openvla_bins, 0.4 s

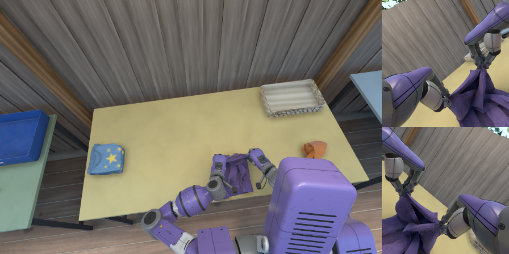R 299 154 1054, -12 9 99, -37 -93 4, 0, tips 15 36 125, 22 49 125, 2 49 127, -13 47 122. L 157 177 1051, 13 7 99, -12 99 -5, 0, tips 15 -36 125, 21 -50 125, 4 -47 126, -12 -47 122. Base. Camera 1943, -6 -49 -87

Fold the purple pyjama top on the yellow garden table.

133 163 132 147 120 131 0 128 128 128 128 128 128 128 128 128 128 128 128 132 165 132 149 129 125 0 128 128 128 128 128 128 128 128 128 128 128 128 128 128 128
